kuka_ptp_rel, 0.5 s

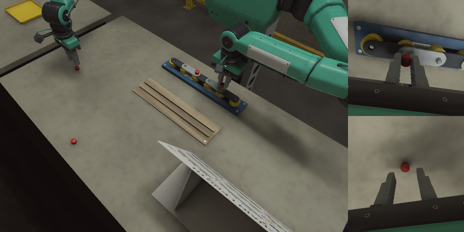R joints 97 51 -112 80 -83 74 -153, 668 -407 51, 0 0 -100, 0 -100 0, 36. L joints 90 45 -99 138 -96 84 -86, 368 147 79, -1 -1 -100, 0 -100 1, 17. Torso joints 621. Base. Camera 987 446 742, -45 -40 -80, -68 73 2

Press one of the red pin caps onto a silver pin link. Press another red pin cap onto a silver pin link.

R: PTP_REL {A1 -1.09, A2 -0.22, A3 -0.06, A4 -0.33, A5 -0.37, A6 -0.99, A7 0.01}
L: PTP_REL {A1 -0.55, A2 0.12, A3 -0.38, A4 -0.01, A5 -0.83, A6 -0.22, A7 -0.05}
L: GRIP(8.1)
